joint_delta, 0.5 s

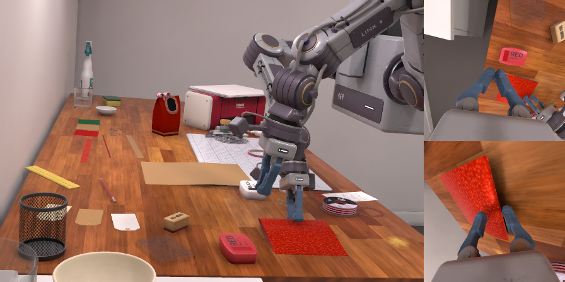R joints 95 -14 58 97 30 9 19, 252 146 28, 1 47 -88, -3 -88 -47, 28. L joints 149 31 0 109 24 -23 -33, 398 349 160, 17 0 -98, -3 -100 0, 0. Torso joints 532. Base. Camera 681 1204 439, -20 -95 -23, -98 18 10

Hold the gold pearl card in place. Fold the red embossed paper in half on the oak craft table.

R612615555669534486550500 B500500500
